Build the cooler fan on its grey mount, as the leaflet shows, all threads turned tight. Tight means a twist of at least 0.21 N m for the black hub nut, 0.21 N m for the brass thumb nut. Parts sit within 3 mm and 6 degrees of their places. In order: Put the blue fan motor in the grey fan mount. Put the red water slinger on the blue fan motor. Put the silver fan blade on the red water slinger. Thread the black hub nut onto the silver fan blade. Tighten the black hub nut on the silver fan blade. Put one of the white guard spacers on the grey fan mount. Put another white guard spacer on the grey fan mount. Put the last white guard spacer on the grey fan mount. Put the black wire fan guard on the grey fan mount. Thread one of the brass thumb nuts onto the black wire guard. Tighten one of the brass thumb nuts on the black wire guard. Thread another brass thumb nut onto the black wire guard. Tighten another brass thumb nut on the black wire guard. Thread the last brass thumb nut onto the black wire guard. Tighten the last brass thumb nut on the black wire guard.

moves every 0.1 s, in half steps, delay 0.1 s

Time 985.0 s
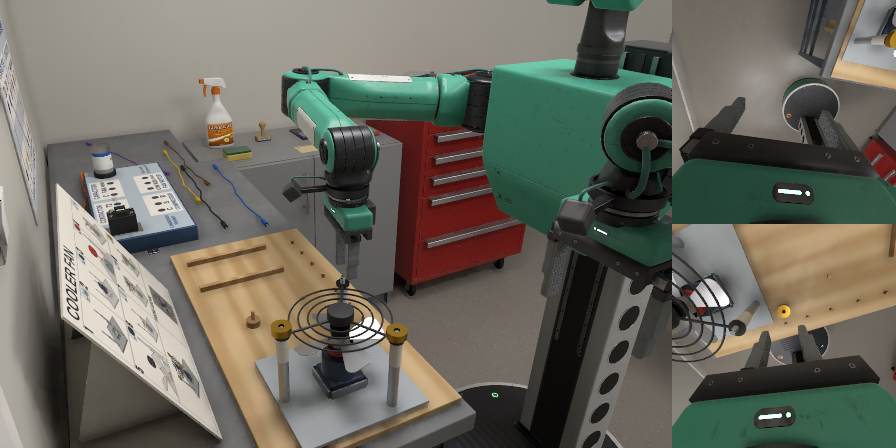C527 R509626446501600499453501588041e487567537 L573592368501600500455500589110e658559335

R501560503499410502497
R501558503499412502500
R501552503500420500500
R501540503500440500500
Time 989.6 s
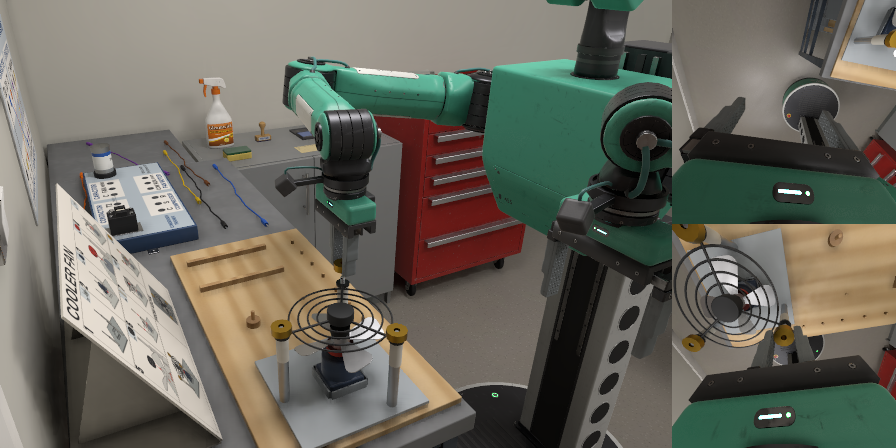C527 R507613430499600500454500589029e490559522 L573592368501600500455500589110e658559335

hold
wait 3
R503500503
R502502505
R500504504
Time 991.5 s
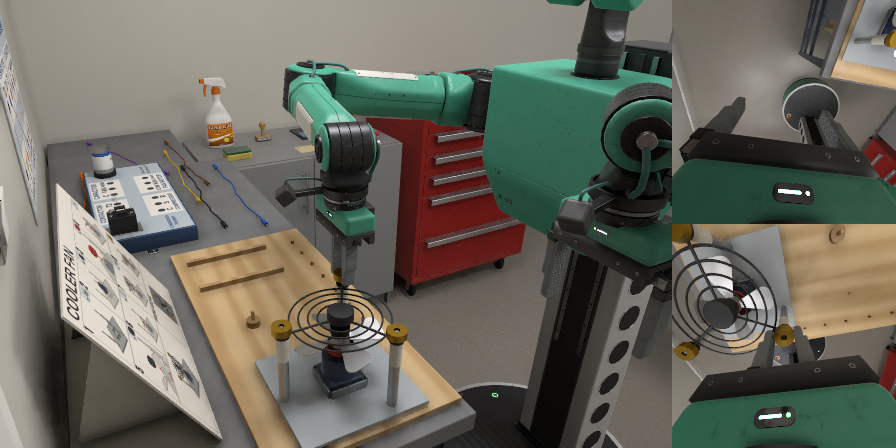C527 R507617430500600500482500598029e489560522 L573592368501600500455500589110e658559335

R503502503498608499500e502492496
R503502503498608499500
R503502503498606499500
R501502503498608499500
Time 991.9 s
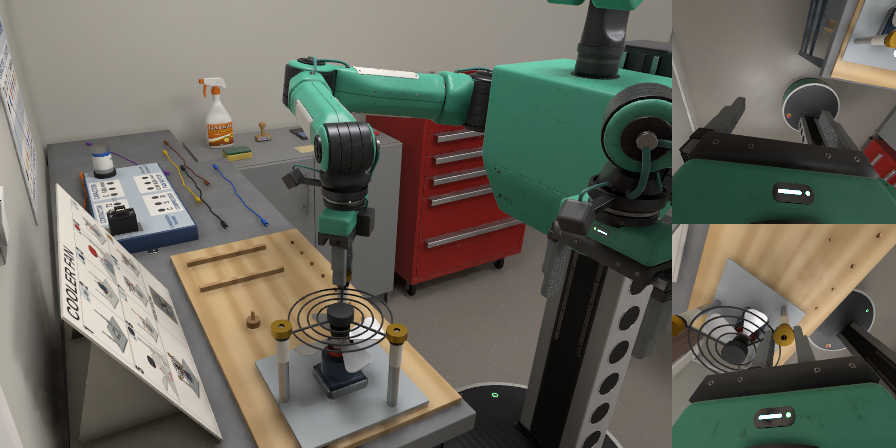C527 R507617430500600500548500588029e490558522 L573592368501600500455500589110e658559335

R501502503498608499500
R501502503498608499500e503486499
R501502503498608499500
R501502503500608500500
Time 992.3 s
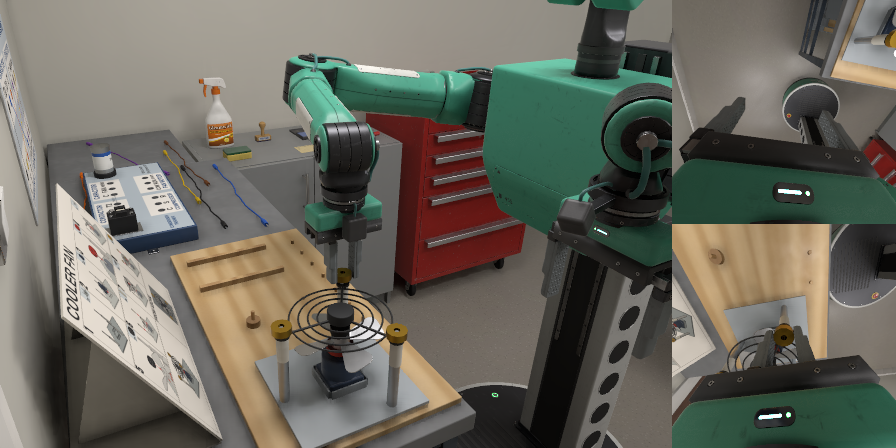C527 R507617430500600499598500520029e490555523 L573592368501600500455500589110e658559335

R501502503500608500500
R503502503498606499500
R503502503498608499500
R503500503498608499500
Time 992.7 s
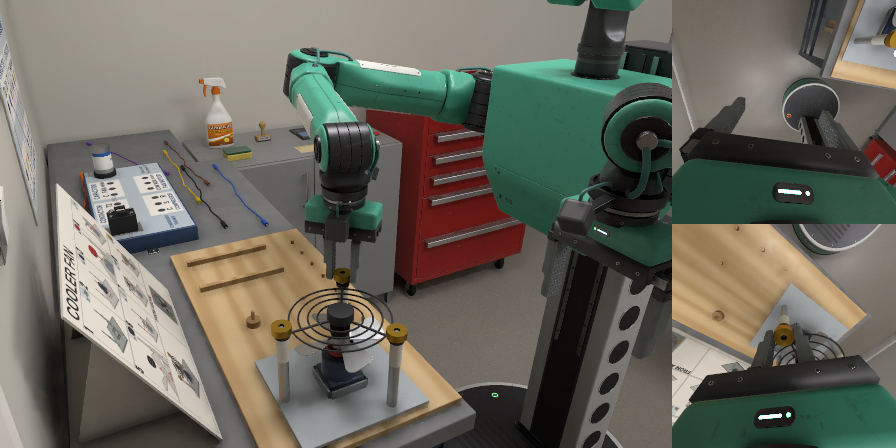C527 R507617430500600499584500445029e490553523 L573592368501600500455500589110e658559335

R503500503499608497500e504486495
R503502503499608497500
R503502503499608497500
R503500503498606499500
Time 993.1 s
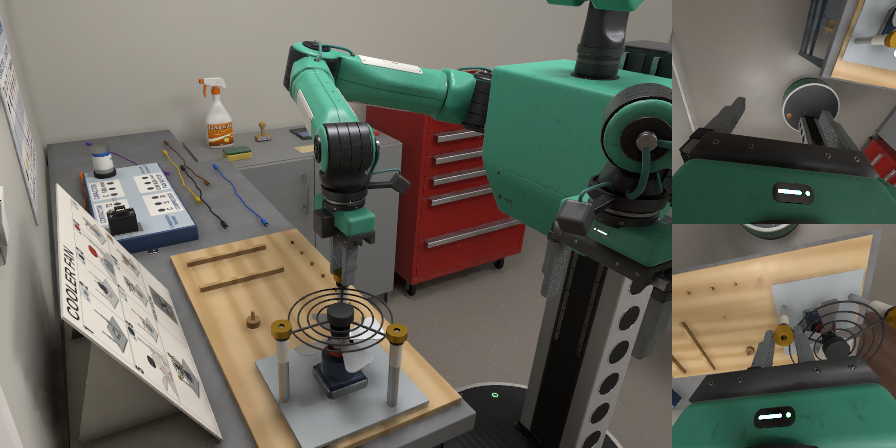C527 R507617430500600499520499402029e491550522 L573592368501600500455500589110e658559335

R503500503498606499500
R503500503498606499500
R503500503498608499500e505480498
R503500503498608499500
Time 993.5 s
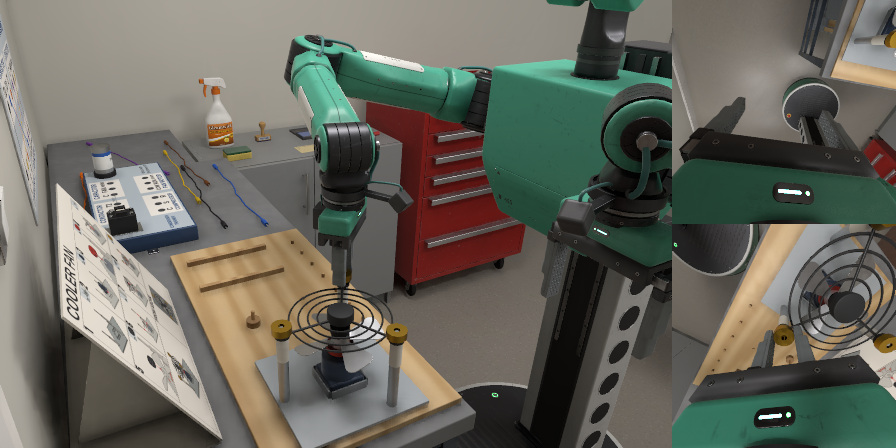C527 R507617430500600499454499411029e492546522 L573592368501600500455500589110e658559335

R503500503498600499500
R503500503498564499500
R503500503500524500500
hold
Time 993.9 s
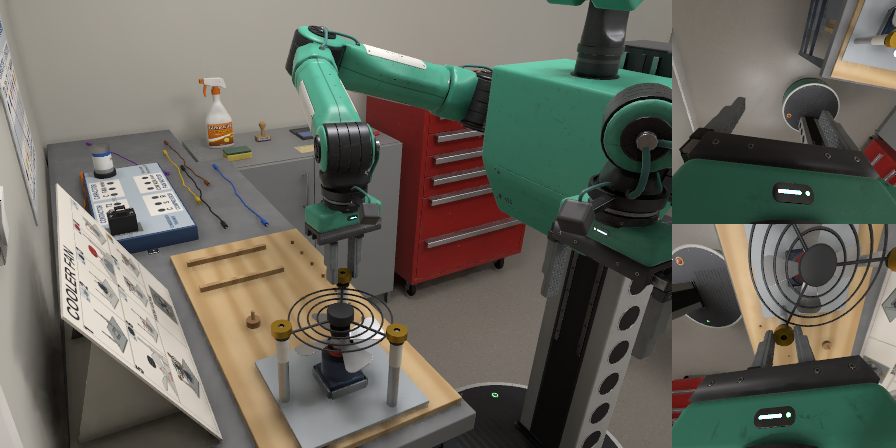C527 R507617430500600499413499451029e493544522 L573592368501600500455500589110e658559335

hold
R501498503500500500500
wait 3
R501498503500500500510
R501498503500500500508
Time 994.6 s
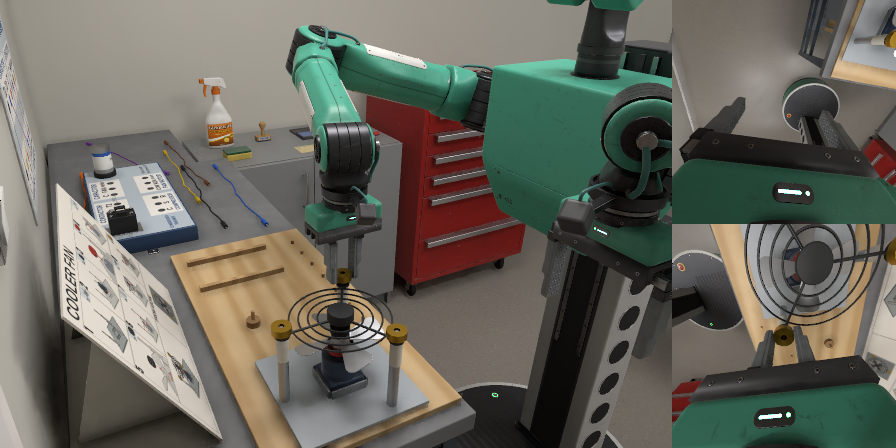C527 R507617430500600499412500452035e493544522 L573592368501600500455500589110e658559335

hold
hold
R501498503500496500500
R503498503500462500500
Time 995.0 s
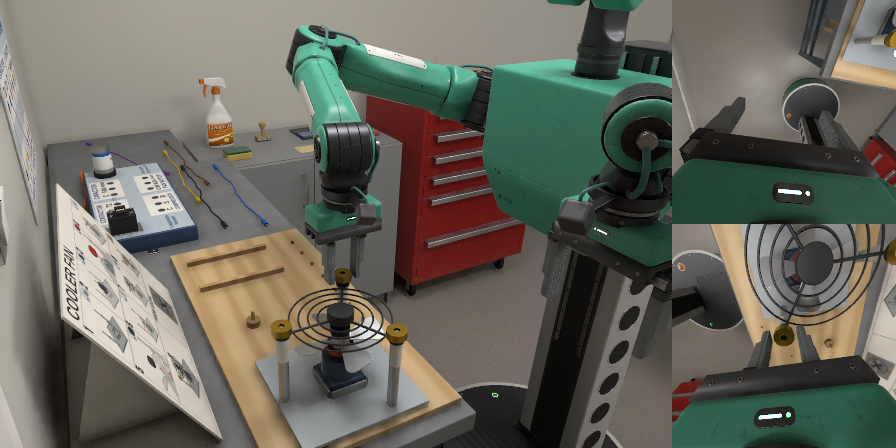C527 R507617430500600500413500451037e493544521 L573592368501600500455500589110e658559335

R503500503500418500500
R501500503500394500500
R501500503500388500500
R501498503499388502500
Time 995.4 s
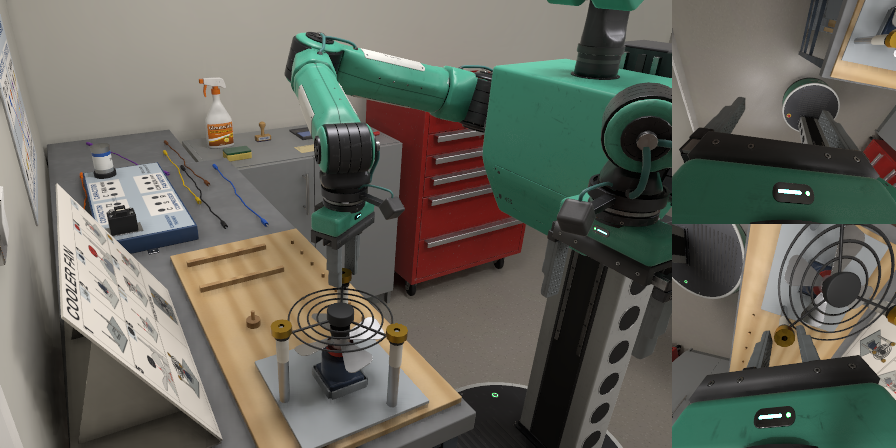C527 R507617430500600500463500407037e492548522 L573592368501600500455500589110e658559335

R501498503499388502500
R501496503500388500500
R501498503500388500500
R501498503499388502500e498510499
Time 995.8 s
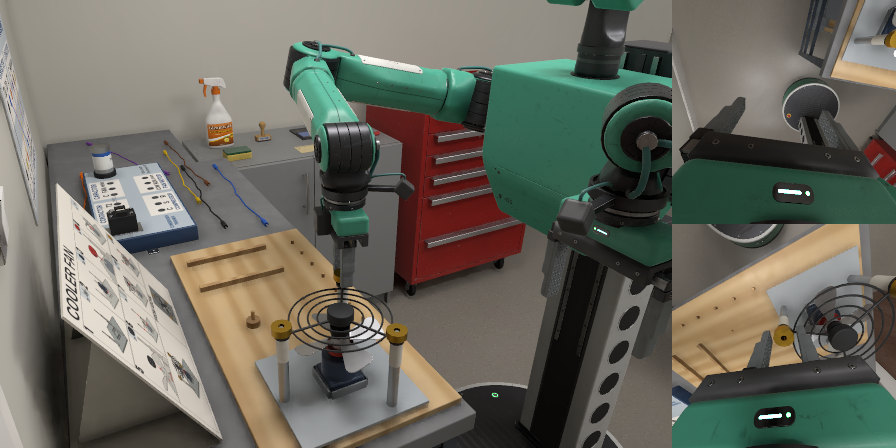C527 R507617430500600499543499410037e491552522 L573592368501600500455500589110e658559335

R501498503499388502500
R501496503500386500500
R501500503500388500500
R500500504499388502500
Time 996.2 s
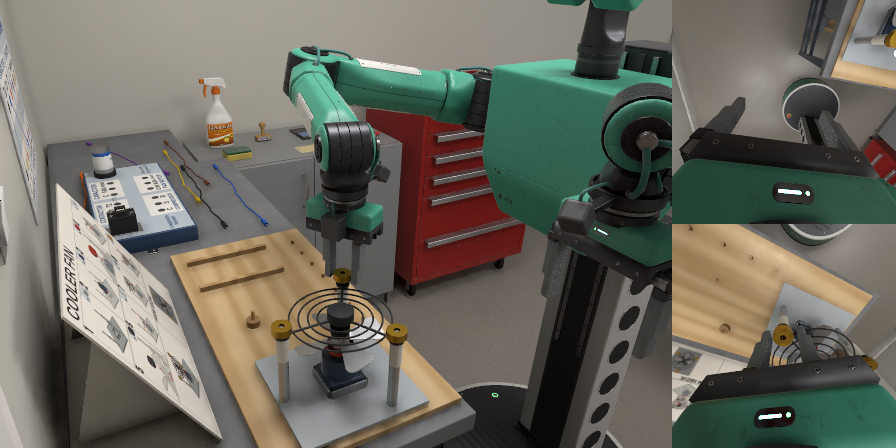C527 R507617430500600499595500470037e490554522 L573592368501600500455500589110e658559335

R501500503499388502500
R501498503500388500500
R501498503502388501500
R501498503500388500500
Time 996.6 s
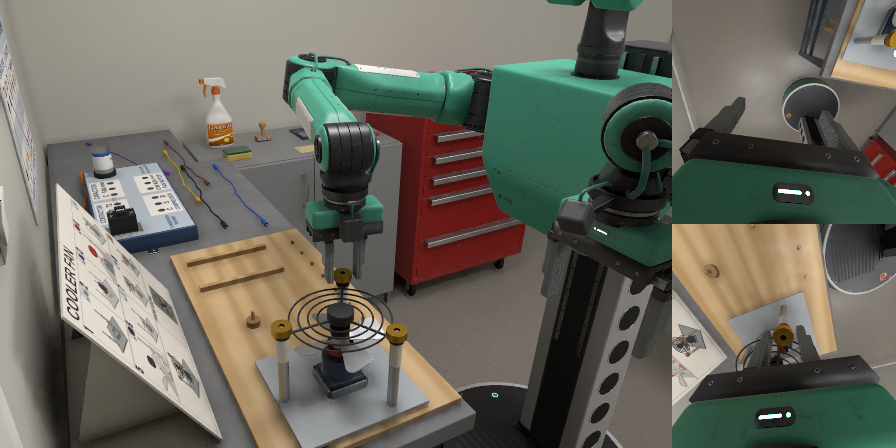C527 R507617430500600499587500549037e490558523 L573592368501600500455500589110e658559335

R501498503500388500500e500508496
R500498504499388502500
R500498504499388502500
R501500503502388501500
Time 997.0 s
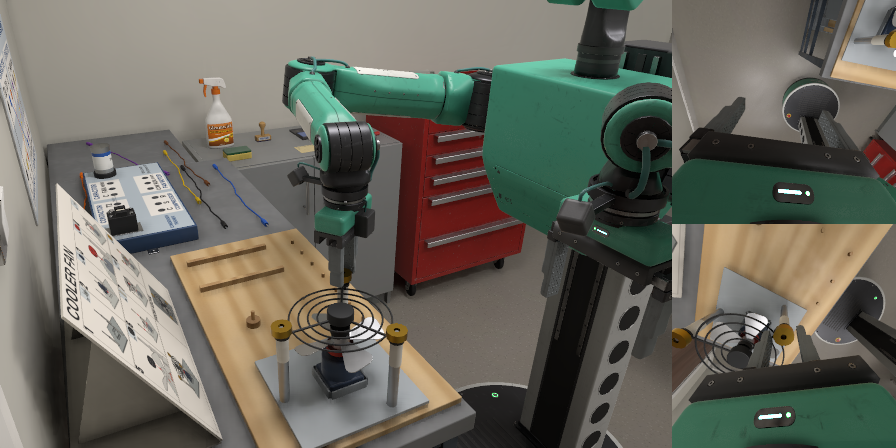C527 R507617430500600499513501599037e489559523 L573592368501600500455500589110e658559335

R499498502502390501500
R501498503500388500500
R501498503500388500500
R501498503500388500500e500502500
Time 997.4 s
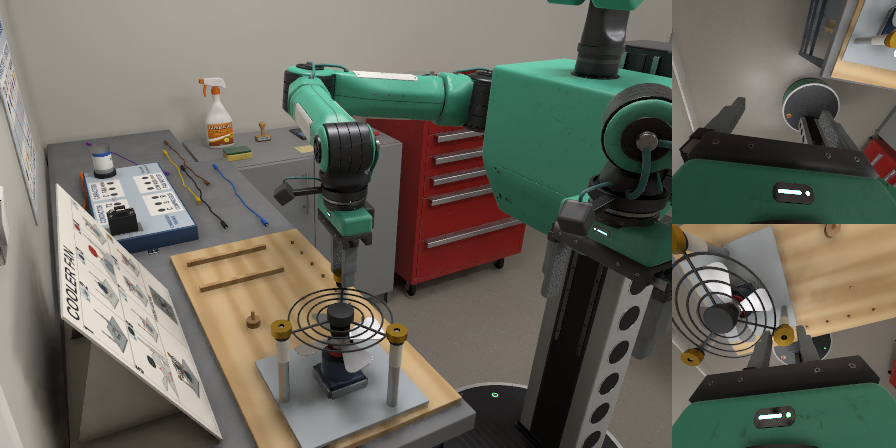C527 R507617430500600499445501584037e489562523 L573592368501600500455500589110e658559335

R501498503499390502500
R501498503499388502500
R503498503502390501500
R500500504502424501500
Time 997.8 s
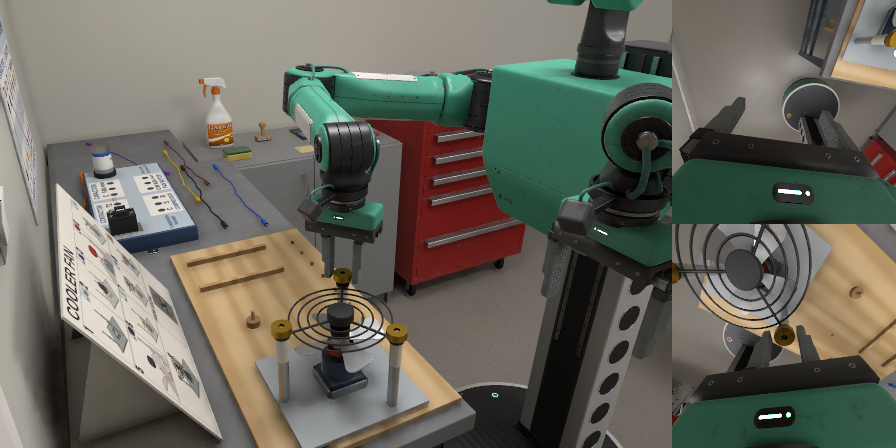C527 R507617430500600499402500518037e489563523 L573592368501600500455500589110e658559335

R501500503500468500500
hold
R501498503500500500463
hold
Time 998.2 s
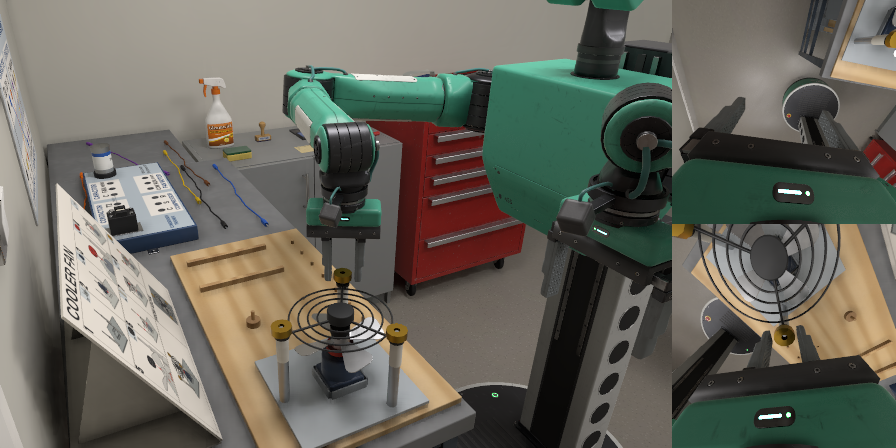C527 R507617430500600500400500504028e489563522 L573592368501600500455500589110e658559335

hold
hold
R501498503500504500500
R501498503500538500500
R501498503498580499500
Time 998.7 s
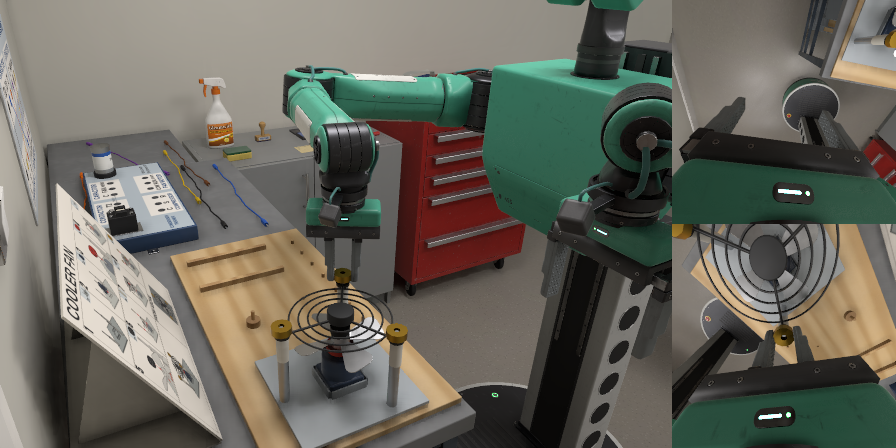C527 R507617430500600500401500514027e489563522 L573592368501600500455500589110e658559335

R501498503498606499500
R501498503500612500500
R501498503498612499500e502492496
R501498503498612499500
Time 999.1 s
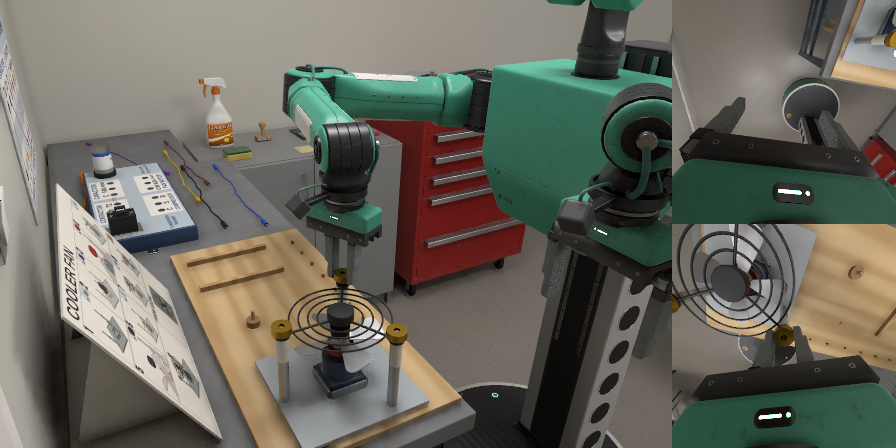C527 R507617430500600500432500574027e489562523 L573592368501600500455500589110e658559335

R501498503500612500500
R501498503498614499500
R501498503498612499500e501486503
R501498503498612499500
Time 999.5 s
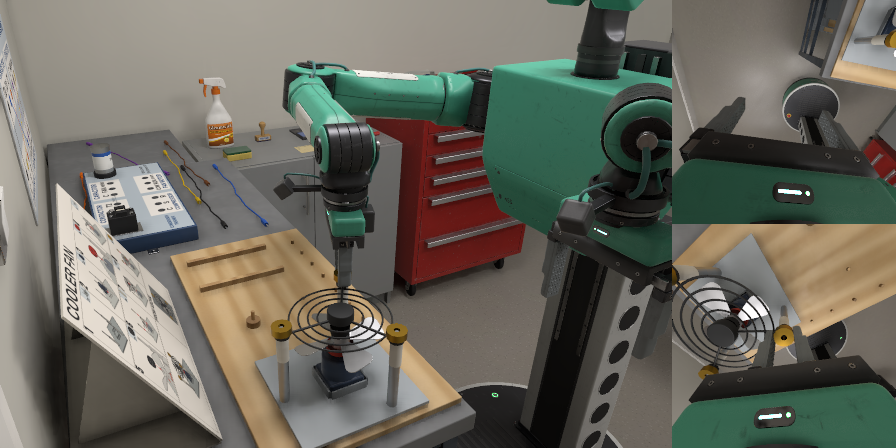C527 R507617430500600500519500598027e490559522 L573592368501600500455500589110e658559335

R501498503498612499500
R501498503498612499500
R501498503498614499500
R503498503498614499500
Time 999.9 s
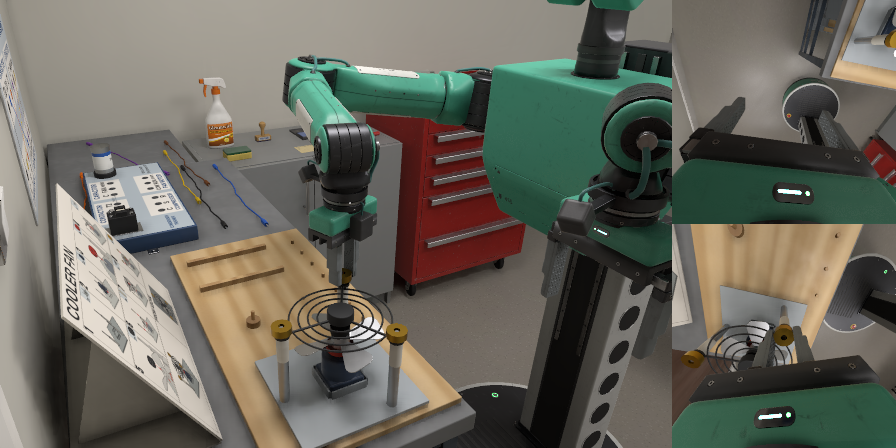C527 R507617430500600500585500553027e490557522 L573592368501600500455500589110e658559335

R503498503498612499500
R503498503498612499500e503486499
R503498503497612501500
R503498503498612499500
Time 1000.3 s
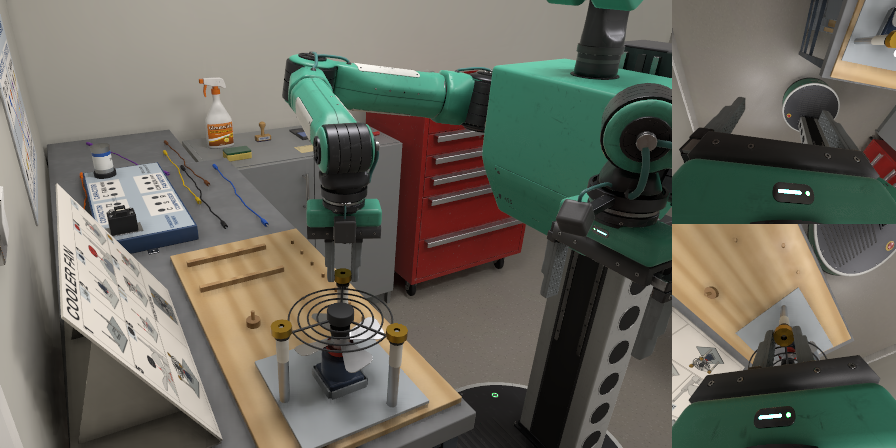C527 R507617430500600500599500484027e490554522 L573592368501600500455500589110e658559335

R503498503498612499500
R503498503498612499500
R503498503498612499500
R503498503498614499500e504484495
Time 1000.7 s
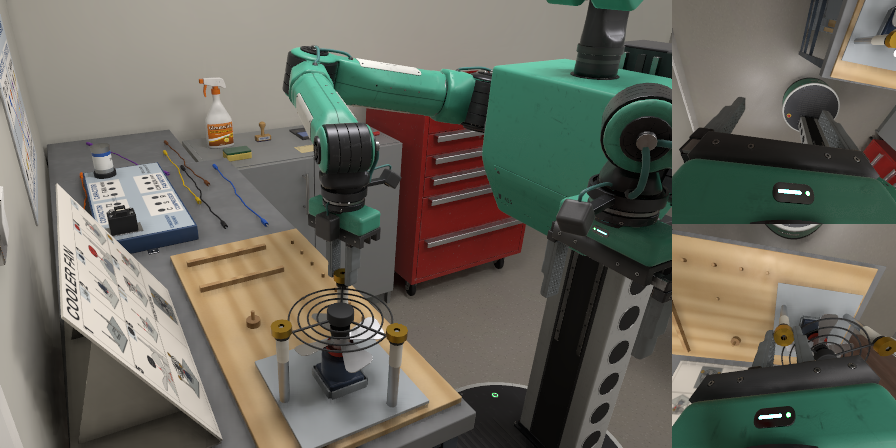C527 R507617430500600499547500412027e491552522 L573592368501600500455500589110e658559335

R503498503498614499500
R503498503498612499500
R504498502498612499500
R504498502498612499500
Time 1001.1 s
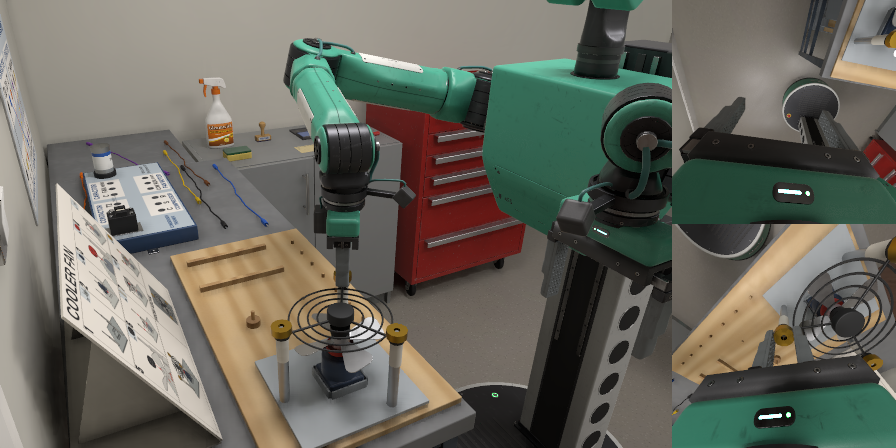C527 R507617430500600500467500406027e492548522 L573592368501600500455500589110e658559335

R504498502498612499500e506480496
R504498502498610499500
R504498502498576499500
R504498502498532499500
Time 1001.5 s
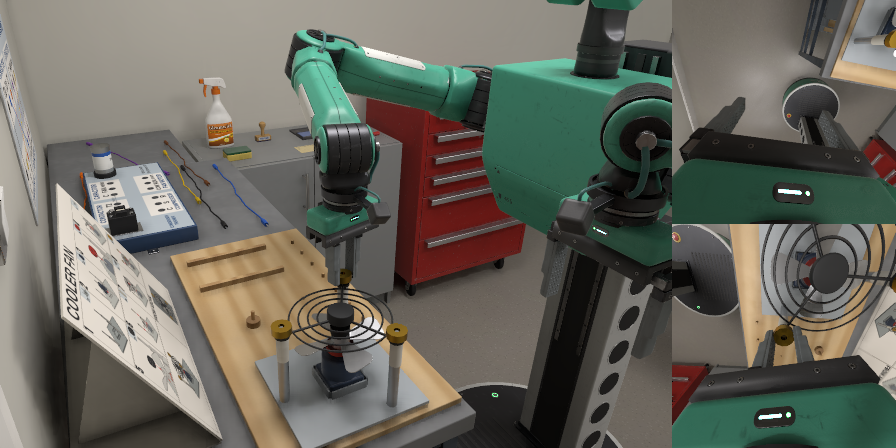C527 R507617430500600500415500448027e493544521 L573592368501600500455500589110e658559335

hold
R504496502498500499500
R501498503500500500500
hold
hold
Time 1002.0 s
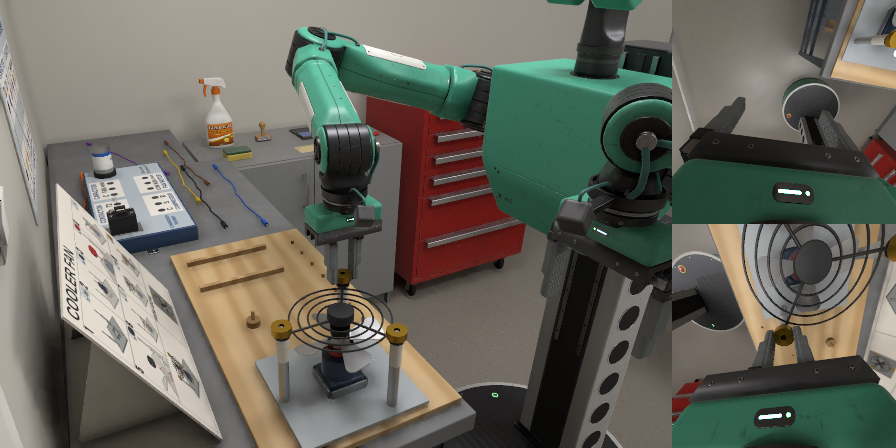C527 R507617430500600500411500454027e493544521 L573592368501600500455500589110e658559335

hold
R501498503500500500510
hold
hold
hold
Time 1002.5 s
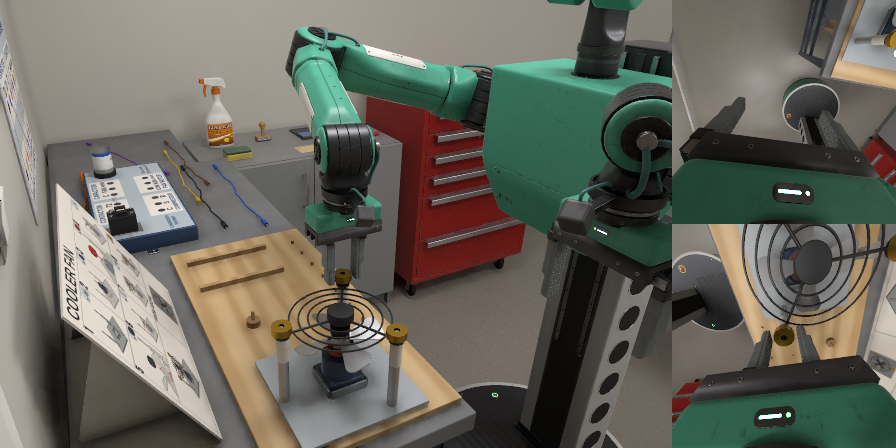C527 R507617430500600500411500454037e493544521 L573592368501600500455500589110e658559335

hold
R501498503498470499500
R504498502498426499500
R503498503497398501500
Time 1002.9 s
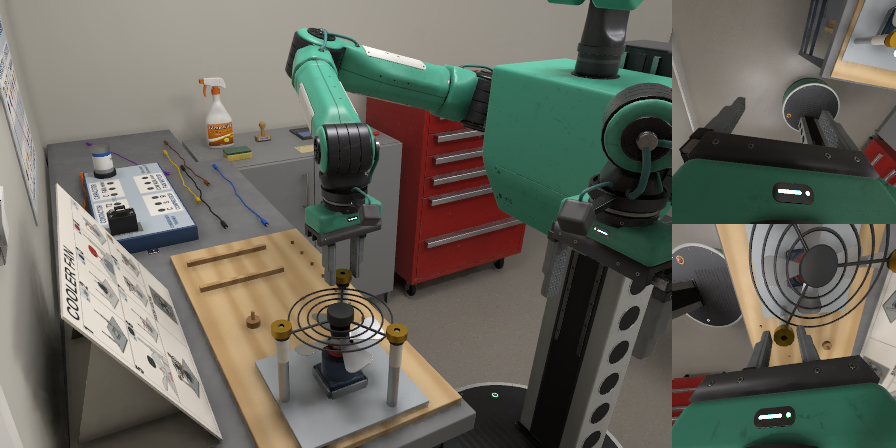C527 R507617430500600500432500427037e492546522 L573592368501600500455500589110e658559335

R501498503499388502500
R501498503499388502500
R501498503500388500500
R501498503500388500500
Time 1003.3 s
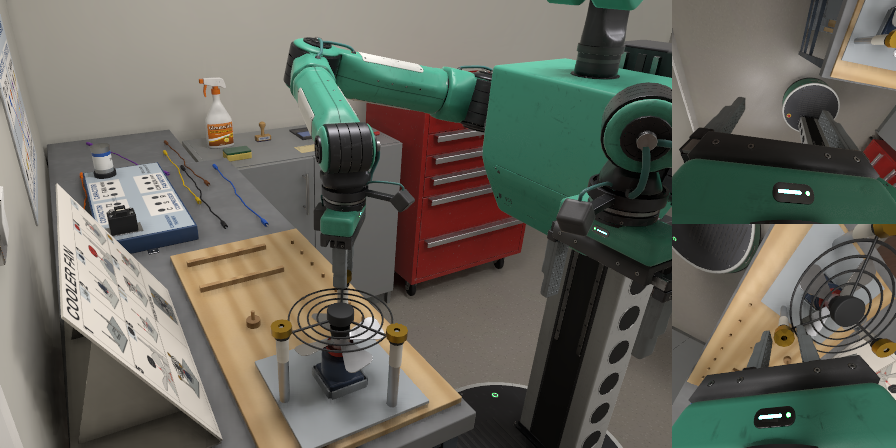C527 R507617430500600499497499400037e491550522 L573592368501600500455500589110e658559335

R501498503499388502500
R501498503499388502500e498510499
R501498503499388502500
R501498503502388501500
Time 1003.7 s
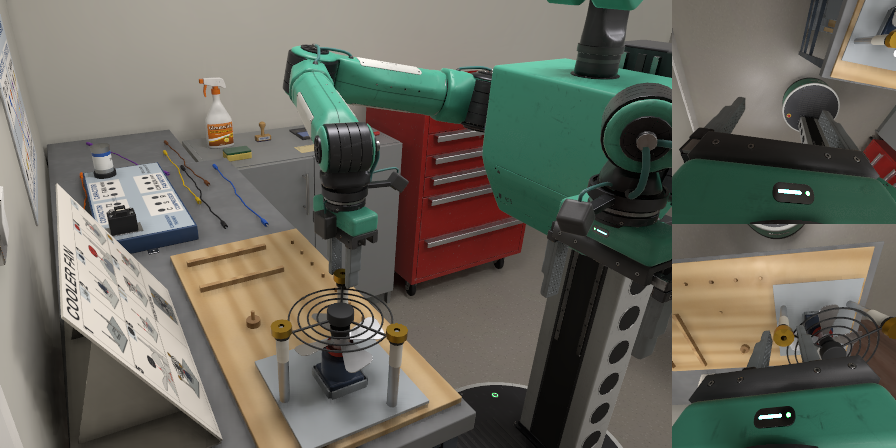C527 R507617430500600499578499438037e491553523 L573592368501600500455500589110e658559335

R501498503502388501500
R501500503500388500500
R501500503500388500500
R500498504499386502500
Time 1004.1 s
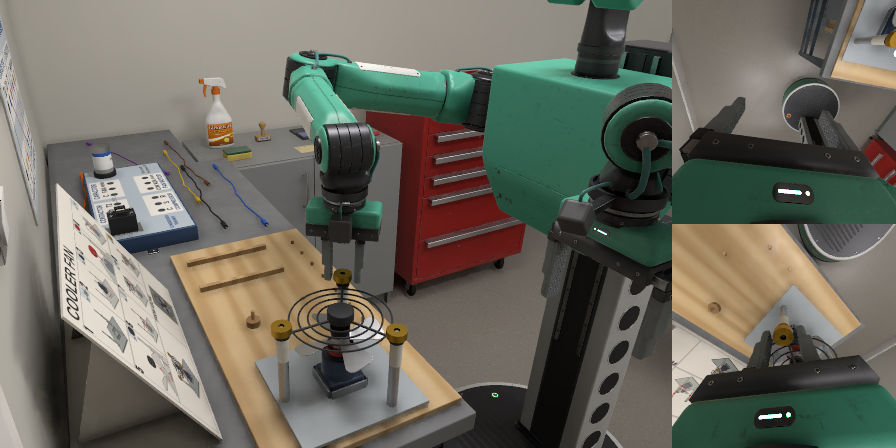C527 R507617430500600500600500504037e490556522 L573592368501600500455500589110e658559335

R500498504499388502500
R501498503500388500500
R501498503500388500500e500506494
R501498503500388500500
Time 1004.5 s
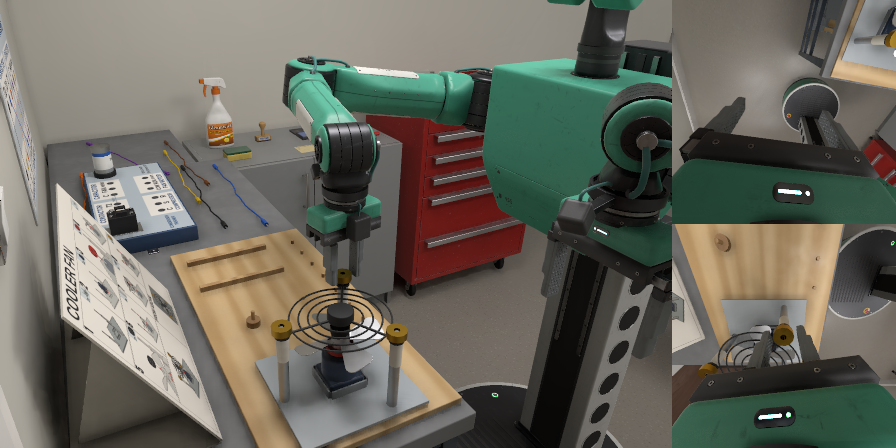C527 R507617430500600499557501582037e490559523 L573592368501600500455500589110e658559335

R501498503500388500500
R501498503500386500500
R501498503499386502500
R500498504499388502500
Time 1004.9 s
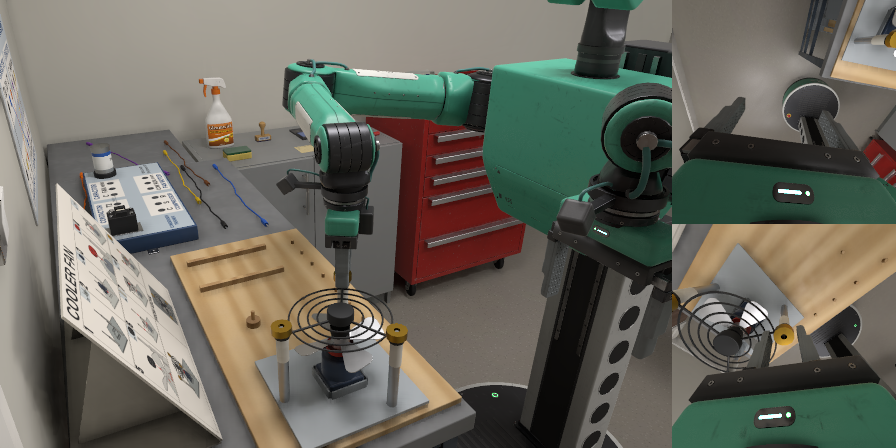C527 R507617430500600499478501598037e489561523 L573592368501600500455500589110e658559335

R500500504502388501500
R501498503502388501500
R502498501500388500500e500506494
R501498503499386502500
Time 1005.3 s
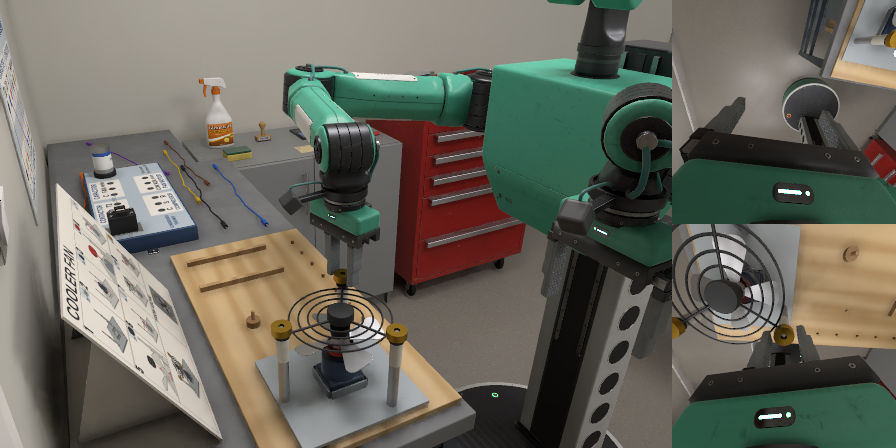C527 R507617430500600499414501551037e489562522 L573592368501600500455500589110e658558335

R500500504499386502500
R500500504500416500500
R499498502500460500500
hold
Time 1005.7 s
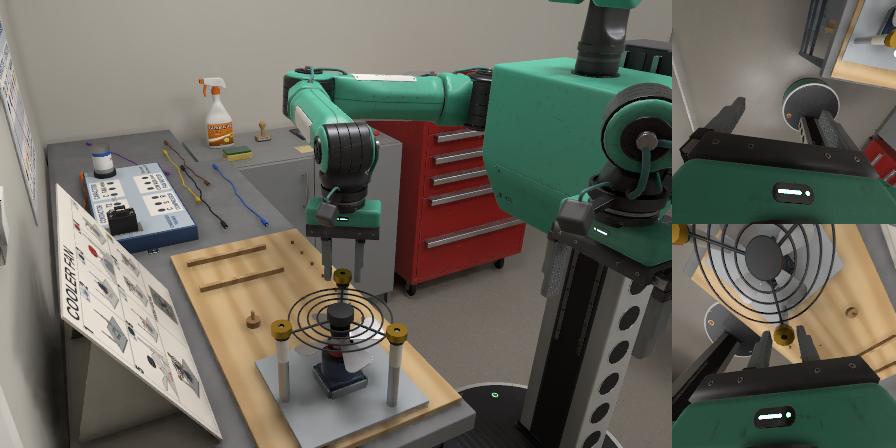C527 R507617430500600499400500505037e489564523 L573592368501600500455500589110e658558335

R502498501500500500463
R503498503
hold
hold
hold
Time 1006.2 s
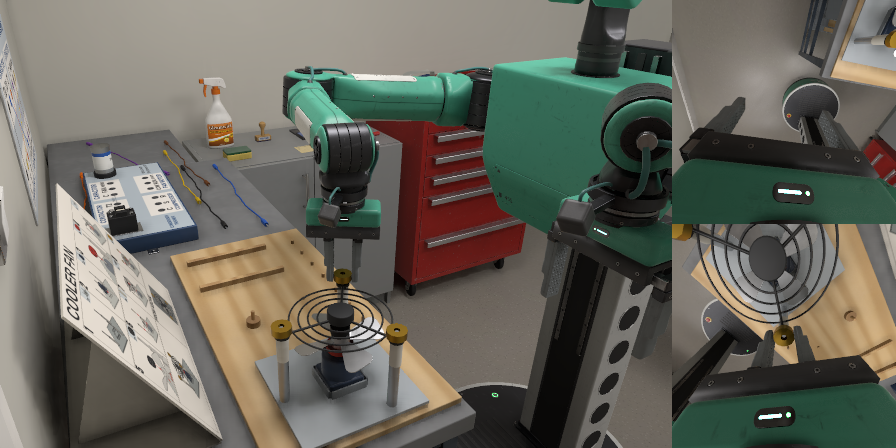C527 R507617430500600499400500505029e489564523 L573592368501600500455500589110e658558335

R503498503500528500500
R503498503500572500500
R503498503500604500500e502492494
R503498503500614500500
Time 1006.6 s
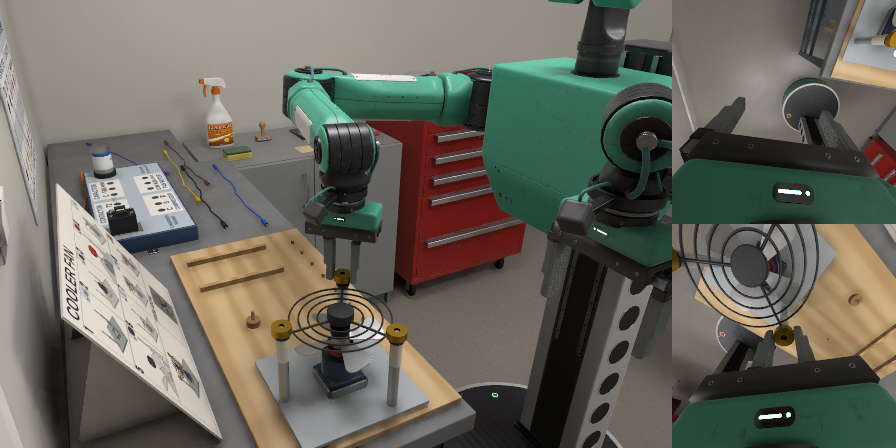C527 R507617430500600499411500546029e489563522 L573592368501600500455500589110e658558335

R503498503498614499500
R503498503498614499500
R503498503498614499500e502492496
R503498503499614497500
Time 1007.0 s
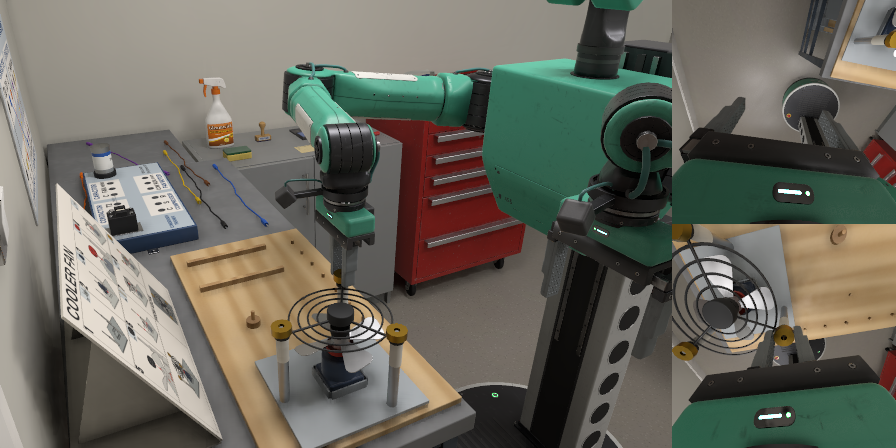C527 R507617430499600500484500599029e489561522 L573592368501600500455500589110e658559335

R503498503499614497500
R503498503498614499500
R503498503498614499500e502486501
R503498503498614499500
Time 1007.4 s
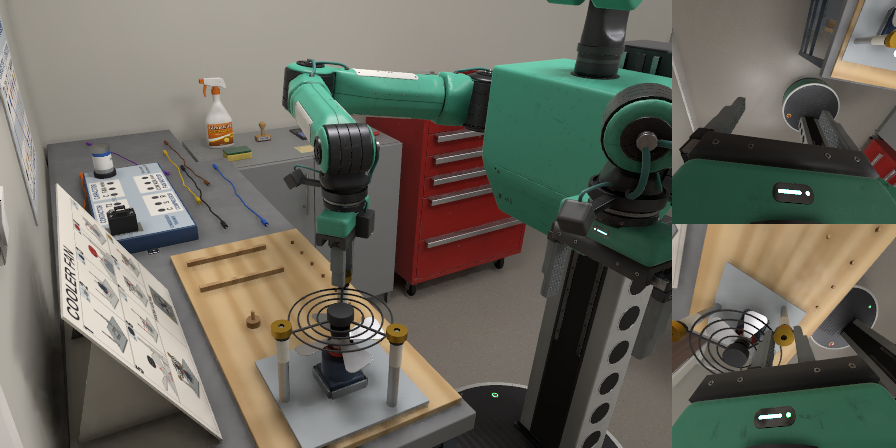C527 R507617430500600500553500585029e490559522 L573592368501600500455500589110e658559335

R503498503498612499500
R503498503498612499500
R503498503498614499500
R503498503498614499500
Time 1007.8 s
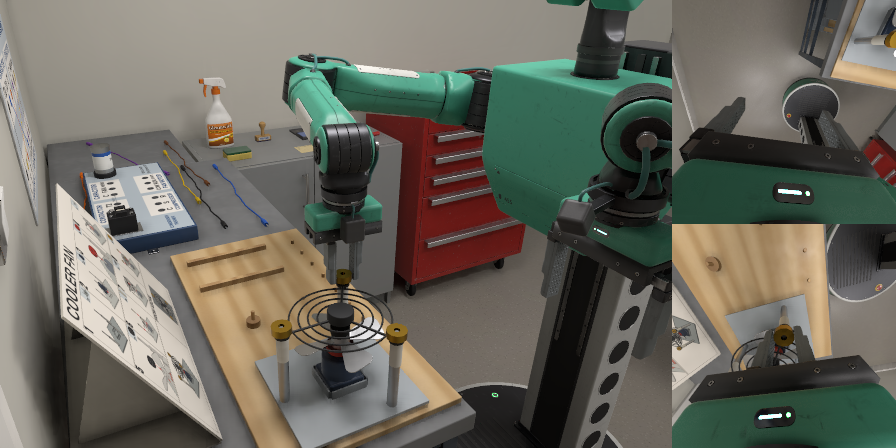C527 R507617430500600499600500508029e490557523 L573592368501600500455500589110e658559335

R503498503500614500500
R503498503500612500500
R503498503500614500500e503484497
R503498503500614500500
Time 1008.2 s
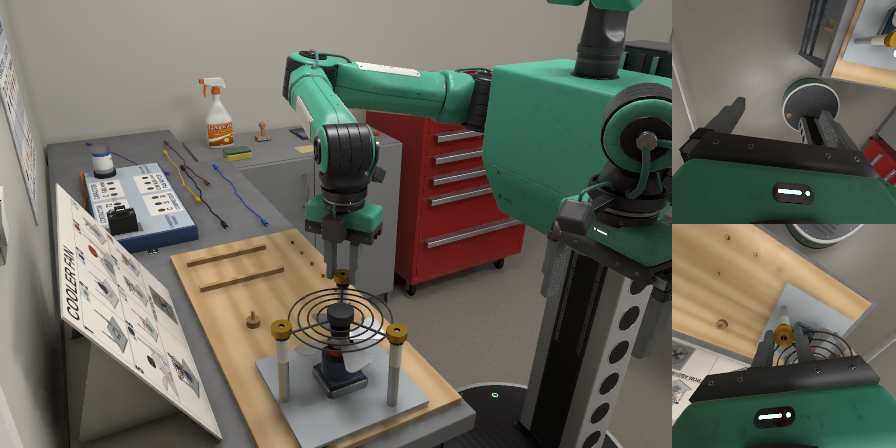C527 R507617430500600499580500441029e490554523 L573592368501600500455500589110e658559335

R503498503500614500500
R504498502498614499500
R504498502498612499500
R504498502498612499500e504484495
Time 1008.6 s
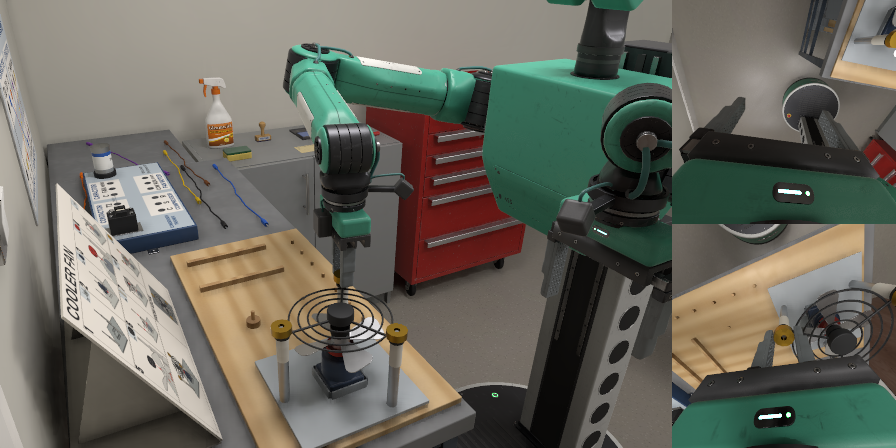C527 R507617430499600500511500401029e491551522 L573592368501600500455500589110e658559335

R503498503498612499500
R503498503498614499500
R504498502498612499500
R504498502498612499500e506480496
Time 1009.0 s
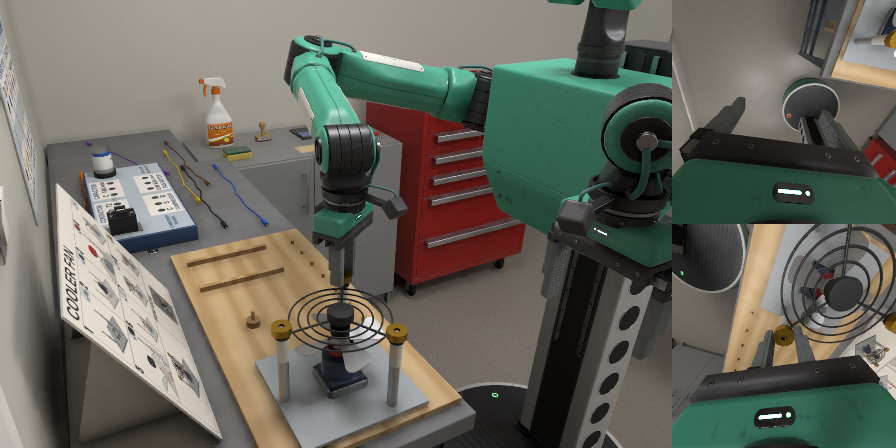C527 R507617430499600500435500424029e492547522 L573592368501600500455500589110e658559335

R504498502498584499500
R504498502498540499500
hold
hold
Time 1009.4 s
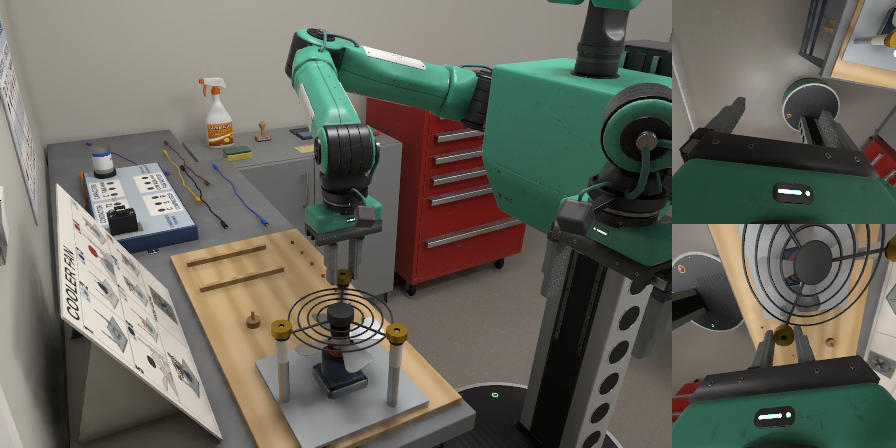C527 R507617430500600500411500454029e493545521 L573592368501600500455500589110e658559335

R503498503498500499510
R503498503498500499508
R501498503
hold
